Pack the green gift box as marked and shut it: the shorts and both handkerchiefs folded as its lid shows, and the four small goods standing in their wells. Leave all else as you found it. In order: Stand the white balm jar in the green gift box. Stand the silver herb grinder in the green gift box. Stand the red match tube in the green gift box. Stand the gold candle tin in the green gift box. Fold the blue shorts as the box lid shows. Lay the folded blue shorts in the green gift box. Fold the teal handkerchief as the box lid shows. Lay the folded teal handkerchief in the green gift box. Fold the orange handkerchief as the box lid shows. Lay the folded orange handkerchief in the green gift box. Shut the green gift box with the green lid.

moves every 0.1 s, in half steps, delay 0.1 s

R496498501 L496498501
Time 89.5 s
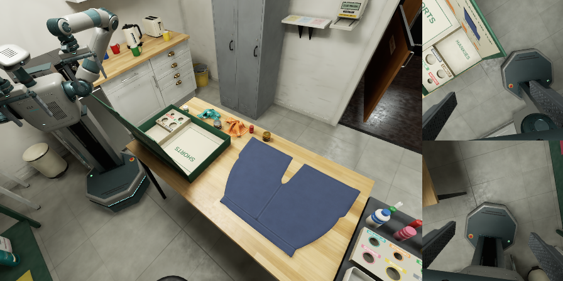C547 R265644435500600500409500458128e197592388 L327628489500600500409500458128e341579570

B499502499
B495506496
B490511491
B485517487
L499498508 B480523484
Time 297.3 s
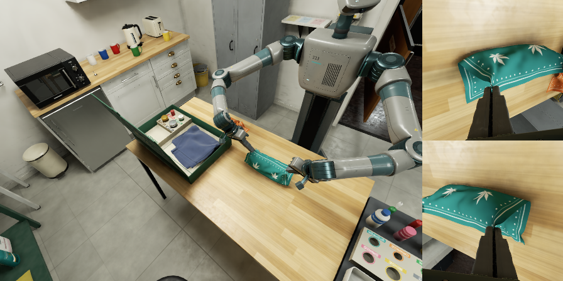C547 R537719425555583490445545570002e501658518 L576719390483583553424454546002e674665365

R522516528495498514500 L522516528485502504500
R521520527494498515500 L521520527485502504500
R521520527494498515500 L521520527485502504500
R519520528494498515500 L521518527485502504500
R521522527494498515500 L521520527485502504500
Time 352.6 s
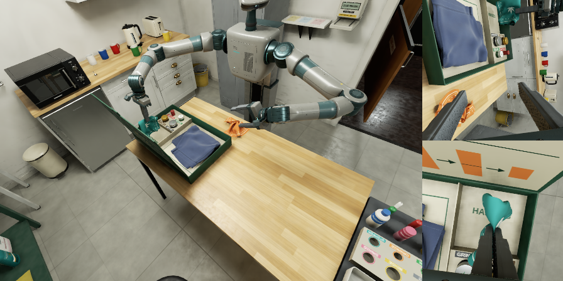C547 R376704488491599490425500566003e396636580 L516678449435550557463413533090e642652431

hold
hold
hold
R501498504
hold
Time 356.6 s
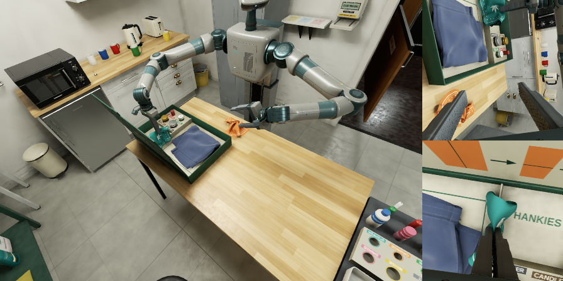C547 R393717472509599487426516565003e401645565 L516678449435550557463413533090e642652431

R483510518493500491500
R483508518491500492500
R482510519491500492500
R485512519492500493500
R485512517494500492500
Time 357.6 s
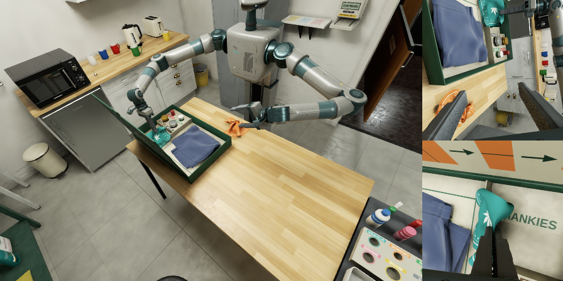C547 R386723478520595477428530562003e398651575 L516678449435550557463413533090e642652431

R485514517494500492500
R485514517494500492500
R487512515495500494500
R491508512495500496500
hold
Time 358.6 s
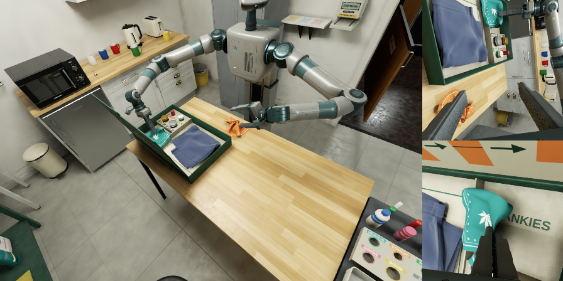C547 R382727482526593473430537560003e398655579 L516678449435550557463413533090e642652431

R491510512498500501500
R487514515
R485516517497500502500
R485516517
R487516515
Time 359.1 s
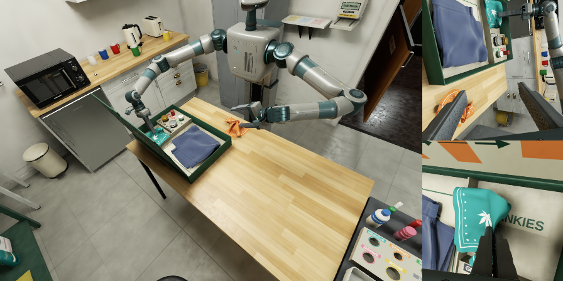C547 R379730484525593471429537560003e398657581 L516678449435550557463413533090e642652431

R487516515498500501500
R485516517497500502500
R483516518498500504500
R483516518501500504500
R485516517504500505500
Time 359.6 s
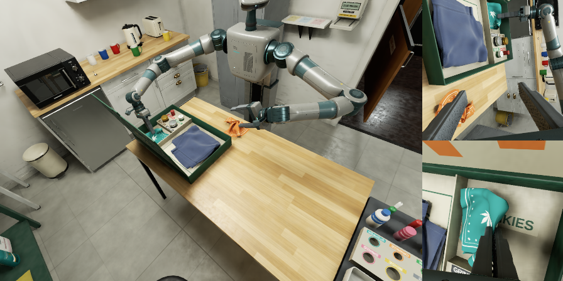C547 R376733487523593470428537559003e398658583 L516678449435550557463413533090e642652431

R485516517506500505500
R485516517505500506500
R485514517505500506500
R485512517505502506500
R485510517505502506500
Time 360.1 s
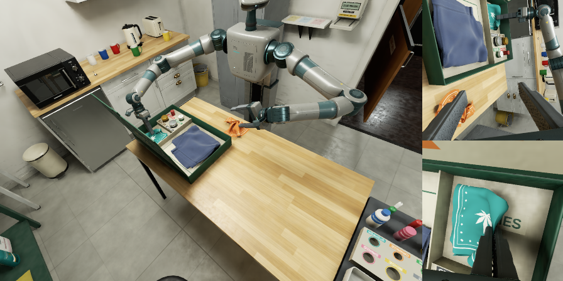C547 R372738490519595474427531561003e398659583 L516678449435550557463413533090e642652431

R485510514506502508500
R485510514506500508500
R487510513506500508500
R488510514505500506500
R491506512
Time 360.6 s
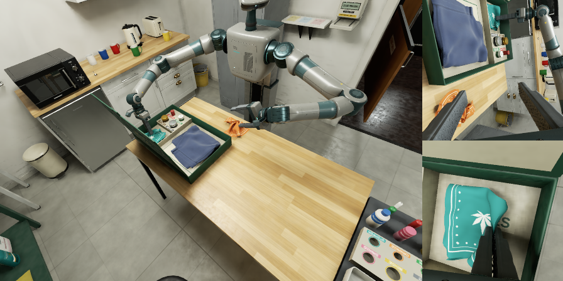C547 R369741493513597479426524563003e398659583 L516678449435550557463413533090e642652431

hold
hold
hold
R500498503506500505510
R496500505510502510500
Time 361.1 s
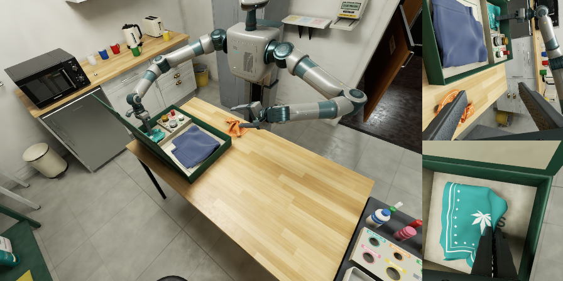C547 R368741494512597480426523563005e398659583 L516678449435550557463413533090e642652431

R496500505513502513500
R495500506511502514507
R496500505511500514500
R498500507511500514500
R498498504
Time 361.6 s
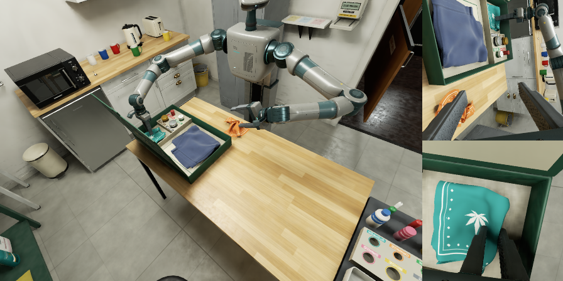C547 R367742495501599489425508565020e398656580 L516678449435550557463413533090e642652431

hold
hold
hold
R502488503
R502478503
R500472503
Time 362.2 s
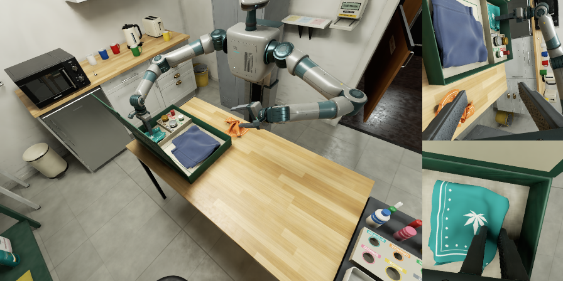C547 R367741495499600491425505565020e398656579 L516678449435550557463413533090e642652431

R501472502
R501472502
R504470502500500500510
R511464501500500503500
R524458502499502506511
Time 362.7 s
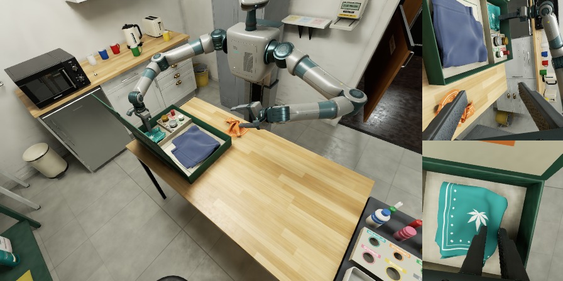C547 R367735495499600491425505565030e397652581 L516678449435550557463413533090e642652431

R531454501499502508500e493468513
R536452500499500508511e494472512
R534452499497500510500e495474509
R533456500499500508500
R521470501
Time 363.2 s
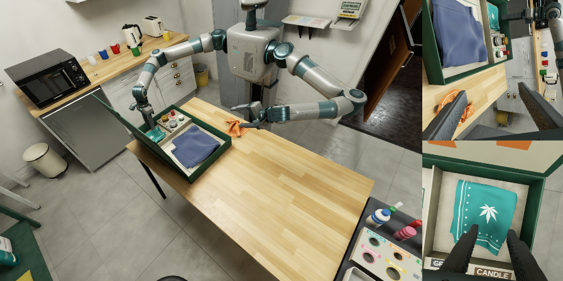C547 R374724495492599490425501566050e395646586 L516678449435550557463413533090e642652431

R511484501
hold
hold
hold
R522478508500500500503
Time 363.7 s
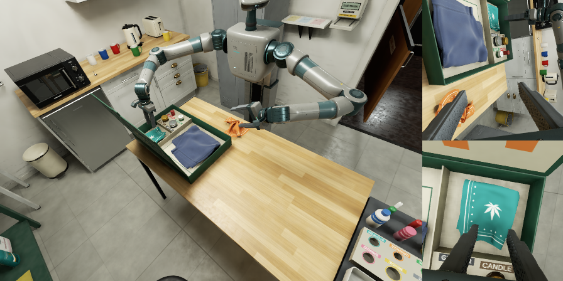C547 R376722495491599490425500566050e395645586 L516678449435550557463413533090e642652431

R545460516498500501506
R559446520
R561444523500500500504
R561442523
R564446524500500497500 L498502504499500498497
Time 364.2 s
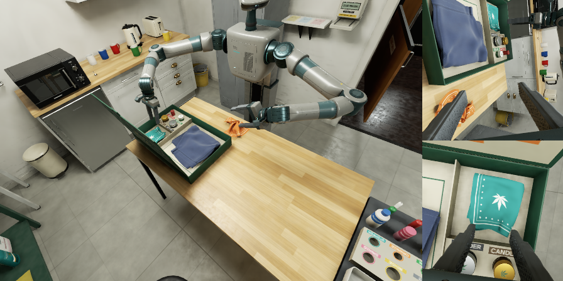C547 R385714498490599489425499566060e394641590 L516678450435550557463413533090e642652431

R581464523498500491500 L491516517491500492500
R600480521497500487503 L480532533484500482496
R613492522497500482500 L473542544479500476500
R617494523495498481500 L471546545476500473497
R617496523495498481500e498504517 L473546544475500474500
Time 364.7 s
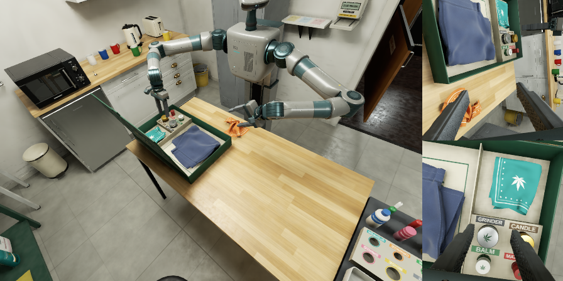C547 R404706502496599488425505566063e394639595 L513683454440560553455420539083e637652429

R620494524495498481503 L473546544475500474497
R618494522495498481500 L474546545475500474500
R620494521494498479500 L473544544476500473496e404500471
R620496521494498479500 L473544544478500474500e401494473
R618494522494498479503 L475544542478500474497e392498478
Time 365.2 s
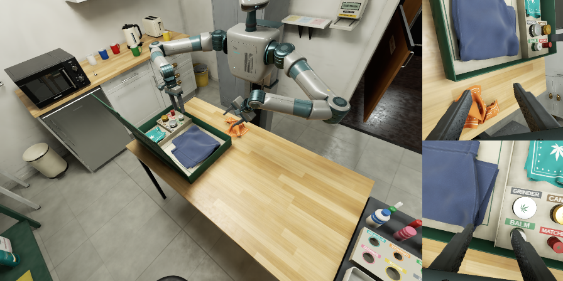C547 R430705507509598484426518564066e393640598 L507694463455580540440439553073e620654422

R620494524495498481500 L476546544475500474500
R613494522494500482500 L478540540476500476500
R579494514496500488500 L484526528484500482500
R539496508 L494512515
hold
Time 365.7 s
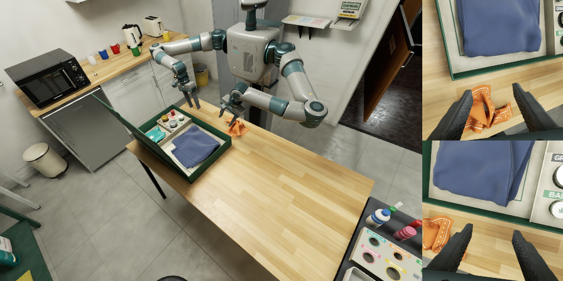C547 R455704511522595479428530563069e394643596 L501704472471592526431461561070e596654418

hold
hold
hold
R501500502
hold
R503500500
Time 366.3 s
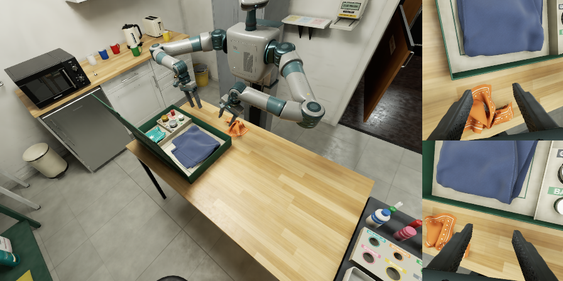C547 R456704511523595479429531563069e394643596 L501704472472593525430463561070e594654418

R503500500
hold
hold
hold
B497503500
B490511500
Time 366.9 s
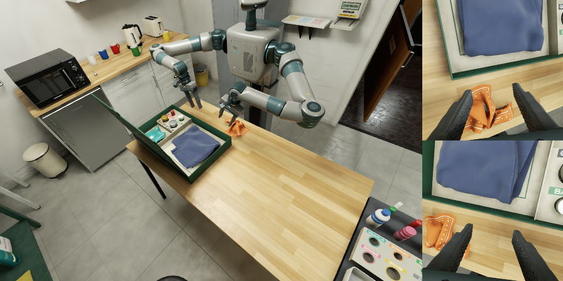C547 R456705511523595479429531563069e394643596 L501704472472593525430463561070e595654418

B480521500
B471531500
B464538501
B461540501
B463539500
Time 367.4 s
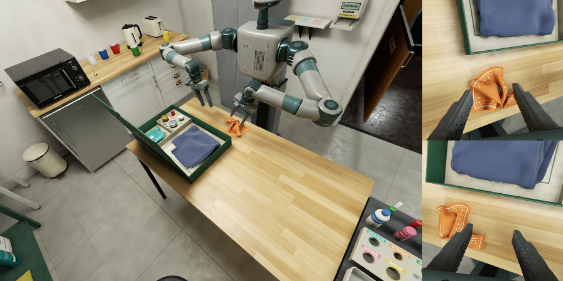C547 R477704512523595479428531563069e411643596 L522704473472593525430463561070e613653419

B468534500
B475527500
B484516500
hold
hold
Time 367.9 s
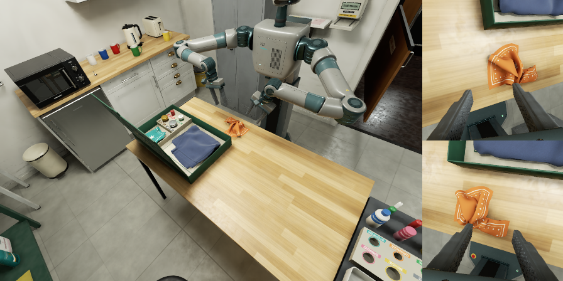C547 R498704512522595479428530563069e434643597 L543704474472593525431462561070e635654420

hold
hold
hold
hold
hold
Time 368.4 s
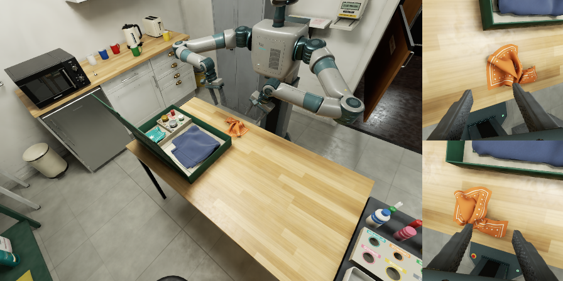C547 R497704513523595479429531563069e434643597 L541704474472593525430463561070e635654420

hold
R498500501
hold
hold
R498502501500502500497 L501506507499486496497
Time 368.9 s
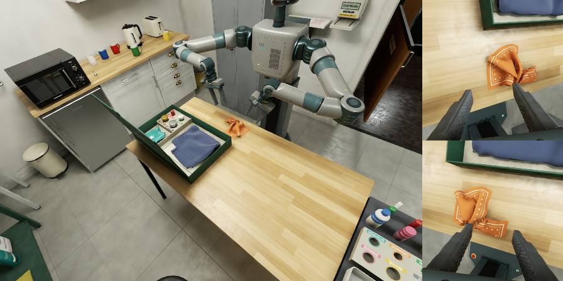C547 R496705513523595479429531563069e434643597 L541704474472593525430463561070e635654420

R494506499500504500496 L498514514499472493500
R492510499500504500500 L496520518500462490497
R489510499500504500497 L497522520499460488495
R489510499500504500500 L497520520499460488500
R492508499500506500500 L497520520500460487497
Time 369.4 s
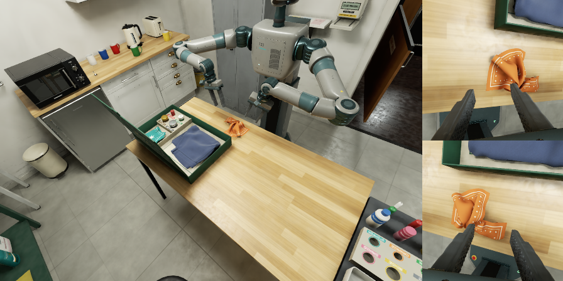C547 R495706512523595479430531565062e434644598 L541708477474595518416468543062e631655420

R492508499500506500500 L497522520500460487500
R492510499500506500496 L499522518499462488500
R490510497 L500522520499462488500
R490510497500506500497 L499520518499460488495
R492508499 L500522520499460488500
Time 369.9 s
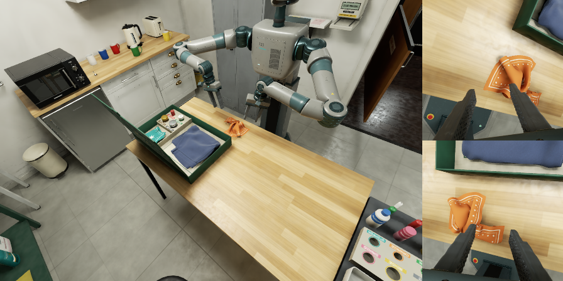C547 R492709511522595478433531567055e434645599 L540713481478597510404477515054e621658421

R492508499498506501500 L500520520499460488497
R492508499 L499520521500462490500
R492510499500506500496 L497520520500462490497e456512511
R492510499 L500522520500460487500
R490510497500506500497 L500522520500460487500
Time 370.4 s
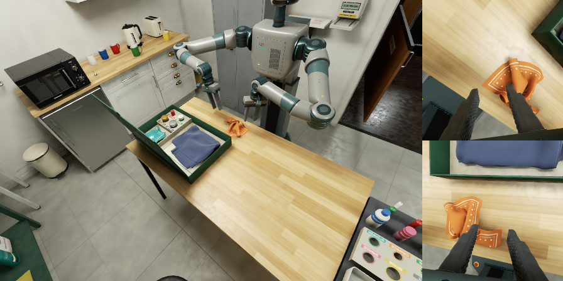C547 R490712511521595477436531570051e434647601 L539719486486599504403487481048e608663424

R490510497 L500520520499460488500
R492510499500506500500 L500520520499460488495
R492508499 L500520520499462488500
R492508499500506500496 L502520522499462488497
R490508497 L502520522500460490500
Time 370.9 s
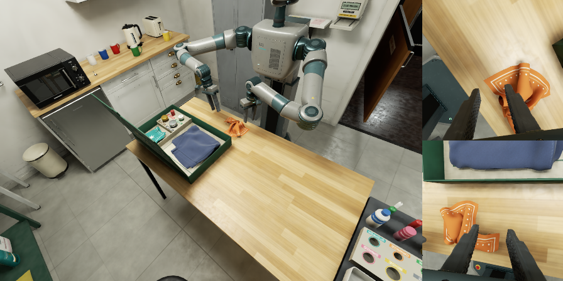C547 R487714510520595476439531573044e434648602 L539724490495600500412496452040e599667428

R493508498501504502500 L500522520500462490500
R496506498 L501530514499474493500
R500502500498502501500 L502538506
L504546502
L504548502
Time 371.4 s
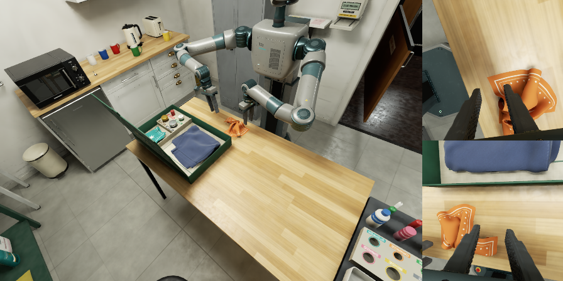C547 R486716510519595476440531574044e434649602 L539732493500600500422500437040e596673431

L503546500
L502544499
L503530500
hold
hold
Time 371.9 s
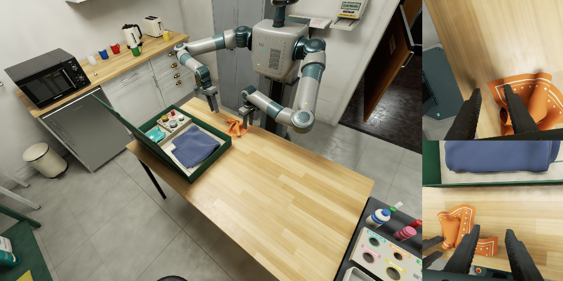C547 R486716510519595475440531574044e434649602 L539740493500600499422500438040e598678433

hold
hold
hold
L502500499
R504496499 L503500498
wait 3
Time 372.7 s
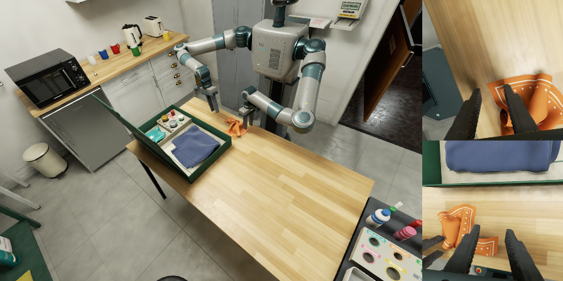C547 R486715510519595475440531574044e434649602 L539740492500600499422500438040e598678432

hold
L499510496500486500500
L498522491500476500500
L499524493500478500500
L500518497500488500500
L501512502
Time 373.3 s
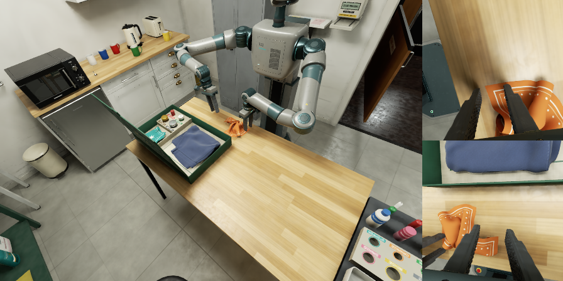C547 R486715510519595475440531574044e434649602 L538743491500600499429500430040e599681433

L501510502
hold
L502502499
hold
hold
L500502497500500500491
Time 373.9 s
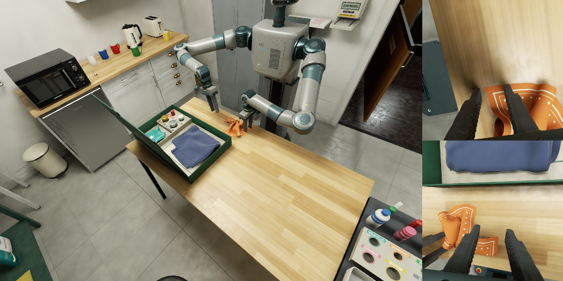C547 R486715510519595475440531574044e434649602 L538745491500600500430500429040e600682434

L496502495500500500483
L494500492
L494500492500500500490
L494502492500500500490
L494502492500500500494
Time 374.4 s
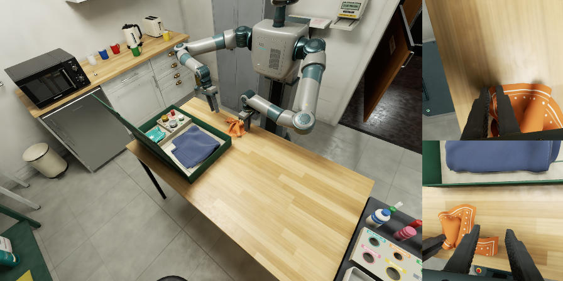C547 R486715510519595475440531574044e434649602 L537745490500600499430500429013e600681433

L494502492
L495502491500500500494
L497502492500500500495
L498502494
hold
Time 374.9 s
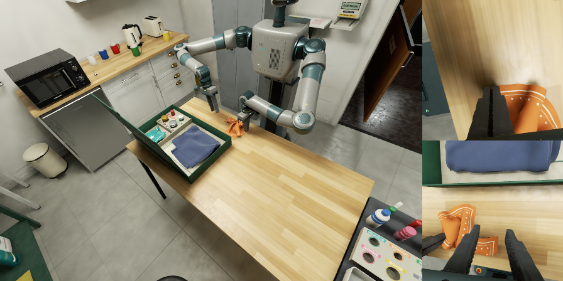C547 R486715510519595475440531574044e434649602 L535745488500600500430500429002e599681433

hold
hold
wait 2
L506494498500508500500
L509484493500516500500
L513478490500520500500
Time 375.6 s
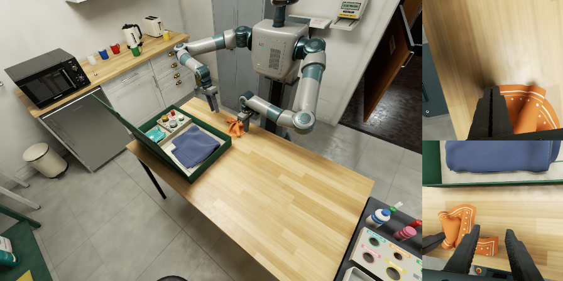C547 R486715510519595475440531574044e434649602 L536744487500600499427500432002e600680432

L514474492500522500500
L514474492500522500500
L512476493500520500500
L509484495500514500500
L505492496
